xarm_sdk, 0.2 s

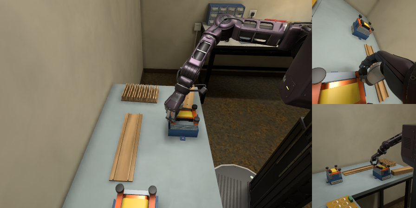R 487 119 114, 0 -1 -100, 37 93 0, 15, tips 7 27 103, 21 53 105, 5 58 105, -8 33 52, -17 33 47. Base. Camera 382 652 662, 25 -71 -66, -94 -34 1
arm.set_servo_cartesian([487.3, 118.7, 114.4, -179.7, 0.1, 158.2])
arm.set_gripper_position(162)
arm.move_thumb(7.1, 27.5, 103.4)
arm.move_index(21.4, 53.2, 104.7)
arm.move_middle(4.9, 57.8, 105.3)
arm.move_ring(-8.0, 33.5, 51.7)
arm.move_little(-17.4, 33.0, 46.8)
base.move(0.0, 0.0, 0.0)

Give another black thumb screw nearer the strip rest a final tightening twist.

arm.set_servo_cartesian([488.2, 118.9, 115.0, -179.7, 0.1, 145.6])
arm.set_gripper_position(4)
arm.move_thumb(18.0, 55.4, 89.5)
arm.move_index(18.1, 40.0, 100.1)
arm.move_middle(4.5, 40.2, 97.8)
arm.move_ring(-8.0, 33.5, 50.3)
arm.move_little(-17.4, 33.1, 44.8)
base.move(0.1, -0.1, 0.0)
